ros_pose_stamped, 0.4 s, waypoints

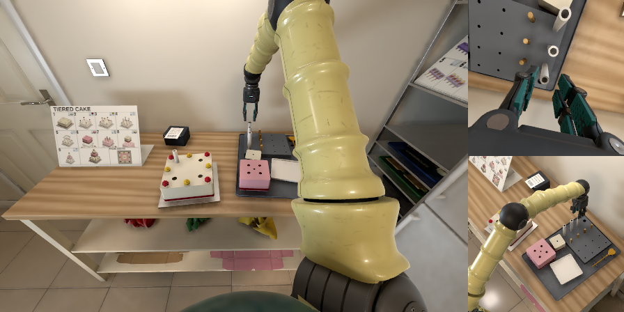R 778 -664 182, 0 1 -100, 66 75 0, 37. Base. Head -37 38. Camera 119 -55 616, 62 -47 -62, -61 -80 0
pose: {position: {x: 0.7782, y: -0.6643, z: 0.1822}, orientation: {x: -0.350, y: -0.937, z: -0.003, w: 0.002}}
gripper: {position: 0.0365}
base: {forward: 0.0000, left: 0.0000, turn_left: 0.000}
head: {pan: -0.651, tilt: 0.668}

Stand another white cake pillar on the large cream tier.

pose: {position: {x: 0.7785, y: -0.6700, z: 0.1743}, orientation: {x: -0.350, y: -0.937, z: 0.000, w: -0.002}}
base: {forward: 0.0000, left: 0.0000, turn_left: -0.001}
head: {pan: -0.649, tilt: 0.668}
